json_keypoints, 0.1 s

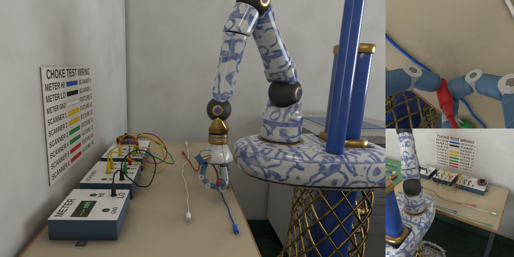R 301 163 834, -2 5 -100, 31 -95 -6, 5, tips 0 -18 131, 5 3 130, -7 4 130. Base. Camera 413 1010 1210, -3 -98 -21, -100 3 3
{"arm": {"points": [303.2, 156.8, 953.5, 297.1, 175.2, 834.4, 305.0, 151.1, 832.9], "thumb": [0.0, -18.2, 131.3], "index": [4.9, 3.2, 130.0], "middle": [-6.7, 4.2, 130.3]}, "base": [0.0, 0.0, 0.000]}

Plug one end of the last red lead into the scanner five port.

{"arm": {"points": [303.8, 156.8, 955.2, 297.8, 174.4, 836.0, 305.2, 151.6, 834.7], "thumb": [0.0, -5.2, 122.3], "index": [-12.1, -6.8, 113.0], "middle": [8.2, -4.8, 117.3]}, "base": [0.1, -0.1, 0.000]}
